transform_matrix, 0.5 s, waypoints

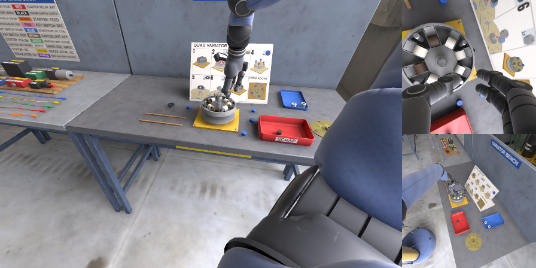R 564 -662 136, 21 -25 -94, 24 -92 30, 28, tips 0 -27 177, 15 23 178, -15 24 178. Base. Head -43 39. Camera 115 -65 483, 57 -53 -63, -68 -73 0
matrix: 0.947 0.240 0.214 0.564 0.291 -0.924 -0.249 -0.662 0.138 0.298 -0.944 0.136; gripper: 0.028; thumb: 0.000 -0.027 0.177; index: 0.015 0.023 0.178; middle: -0.015 0.024 0.178
base: 0.000 0.000 0.000
head: -0.748 0.678

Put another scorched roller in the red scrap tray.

matrix: 0.962 0.182 0.204 0.561 0.230 -0.942 -0.246 -0.661 0.148 0.283 -0.948 0.150; gripper: 0.021; thumb: 0.000 -0.022 0.176; index: 0.015 0.022 0.178; middle: -0.015 0.021 0.178
